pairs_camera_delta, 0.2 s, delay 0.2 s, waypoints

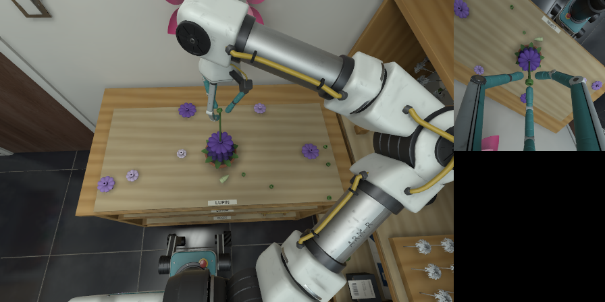R -18 -111 575, -2 41 91, -99 12 -8, 27, tips 0 -20 199, 17 10 199, -17 10 199. Base. Camera 1587, 2 -40 -91

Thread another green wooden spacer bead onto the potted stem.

position x=+1 y=+3 z=-1 rotation rx=+0.0 ry=+0.3 rz=+0.4 grip=+1 thumb thumb_x=+0 thumb_y=+0 thumb_z=+0 index index_x=+0 index_y=+0 index_z=+0 middle middle_x=+0 middle_y=+0 middle_z=+0 | base forward=+0 left=+0 turn_left=+0.0
